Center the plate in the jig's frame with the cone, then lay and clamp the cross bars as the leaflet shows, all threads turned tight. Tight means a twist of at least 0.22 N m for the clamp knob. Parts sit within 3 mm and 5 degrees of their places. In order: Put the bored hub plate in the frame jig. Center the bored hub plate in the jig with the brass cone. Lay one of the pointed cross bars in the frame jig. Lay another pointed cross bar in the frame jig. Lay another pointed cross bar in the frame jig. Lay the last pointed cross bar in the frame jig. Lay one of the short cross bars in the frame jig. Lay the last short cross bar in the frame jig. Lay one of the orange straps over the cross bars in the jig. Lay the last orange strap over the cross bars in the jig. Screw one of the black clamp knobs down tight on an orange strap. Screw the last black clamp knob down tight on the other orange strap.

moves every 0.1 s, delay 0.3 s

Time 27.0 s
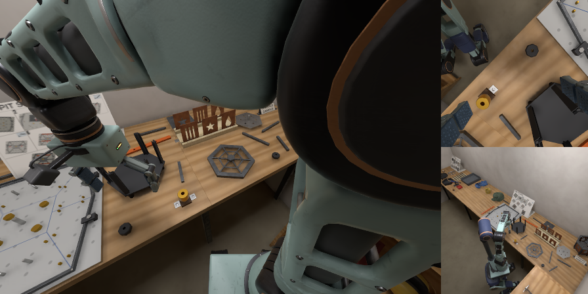C543 R441587303500600500400500499138e521503268

hold
R500498500
R500493500e500493500
R500485500e500485500
R500479500e500479500
R500475500e500478500
R500475500e500478500
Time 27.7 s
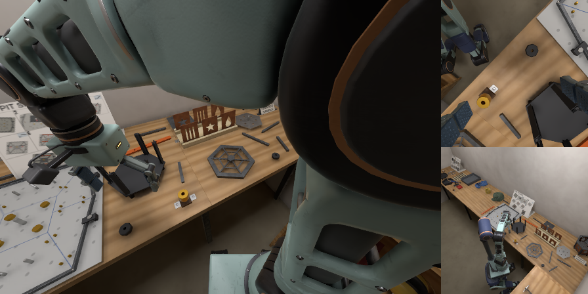C543 R441586303500600500400500499138e521503268

R500476500e500478500
R500479500e500479500
R500480500e500479500
R500479500e500479500
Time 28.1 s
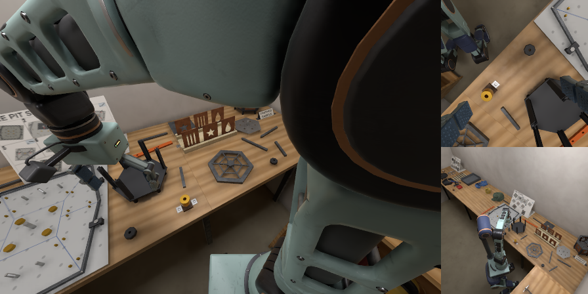C543 R441585303500600500400500499138e521504268

R500478500e500479500
R500479500e500479500
R500481500e500479500
R500481500e500479500
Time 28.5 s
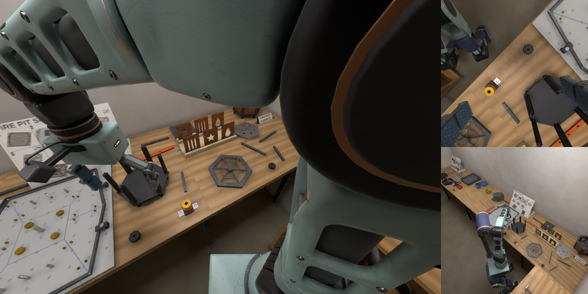C543 R441585303500600500400500499138e521504268

R500484500e500480500
R500490500e499483501
R500497500
hold
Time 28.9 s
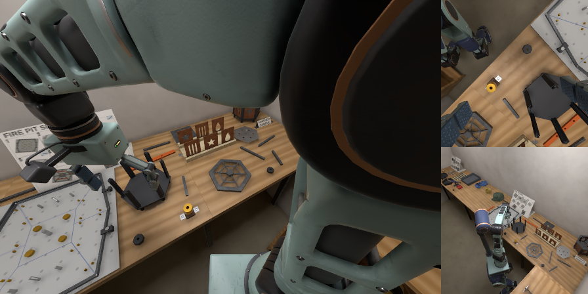C543 R441585303500600500400500499138e521504268

hold
hold
hold
hold
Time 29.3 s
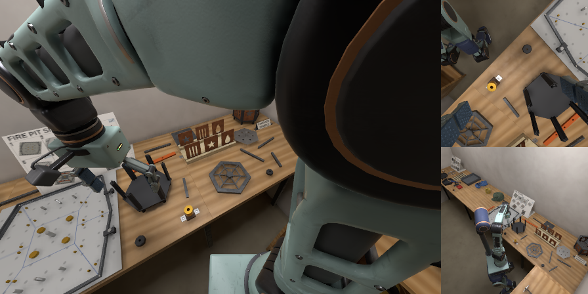C543 R441587303500600500400500499138e521503268

hold
Re502501504
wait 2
Re502500505
hold
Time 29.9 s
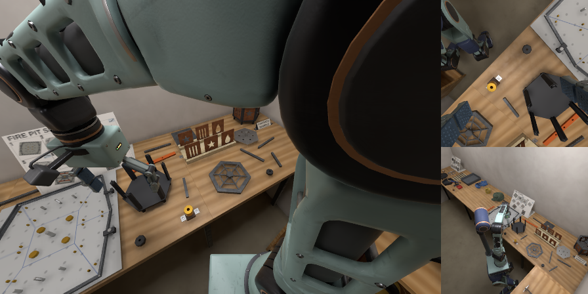C543 R441587303500600500400500500138e521503269

hold
hold
hold
B500501501
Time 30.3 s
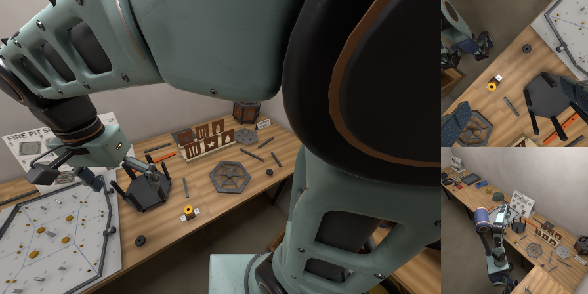C543 R441587303500600500400500500138e522503270

B500504503
B501508505
B501511506
B501513508
B502516510
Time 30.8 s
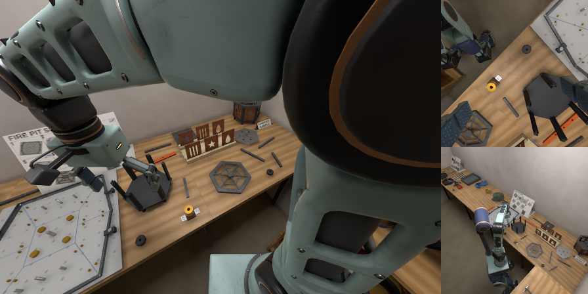C543 R441587303500600500400500499138e521503270

B502519512
B502522514
B502523516
B502526517
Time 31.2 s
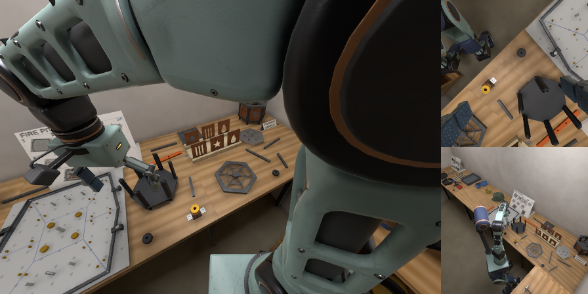C543 R441587303500600500400500499138e522503270

B502528518
B503531520
B503533521
B503535522
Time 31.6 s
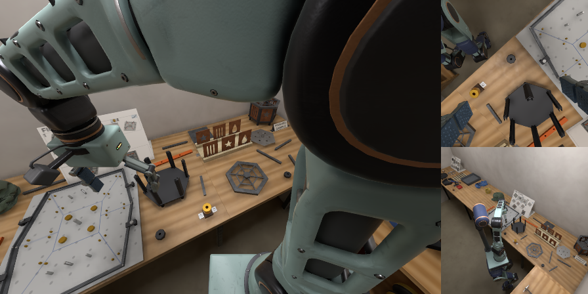C543 R441587303500600500400500499138e522503270

B503535523
B503537524
B503538524
B503539525
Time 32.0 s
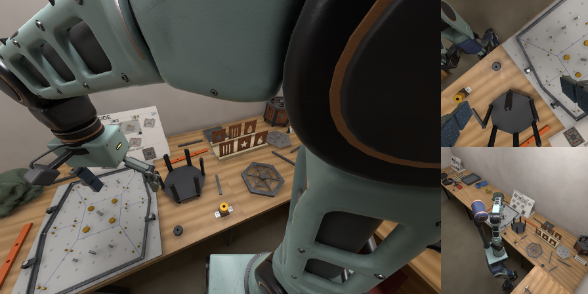C543 R441587303500600500400500499138e520503270

B503539525
B503540526
B503540526
B503539526
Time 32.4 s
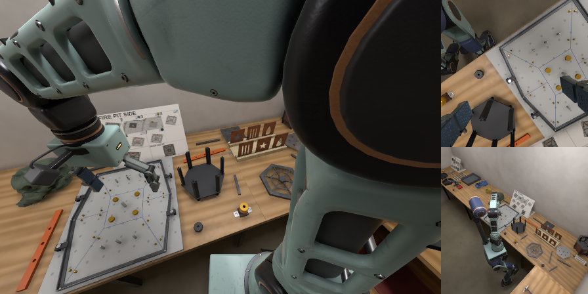C543 R441587303500600500400500499138e522503270

B503540526
B503540525
B503539524
B503537524
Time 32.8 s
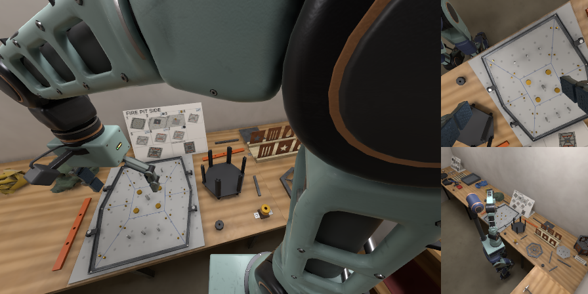C543 R441587303500600500400500499138e522503270

B503536524
B503535523
B503534522
B503531520
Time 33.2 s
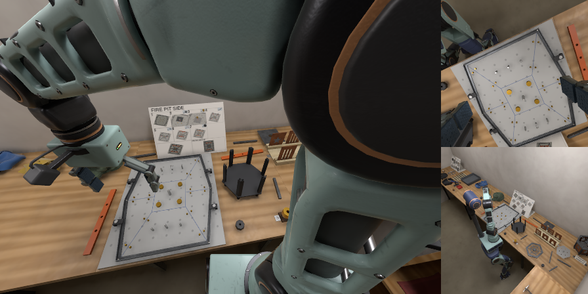C543 R441587303500600500400500499138e522503270

B503529519
B503528518
B502525516
B502523514
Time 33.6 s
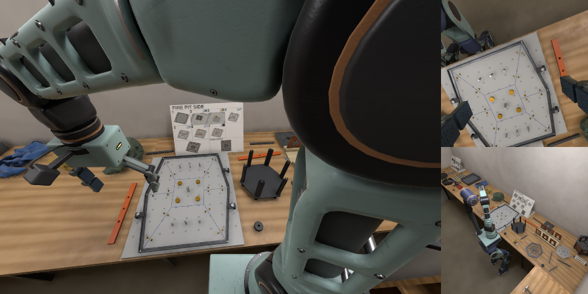C543 R441587303500600500400500499138e522503270

B502520513
B502518512
B501515510
B501512507
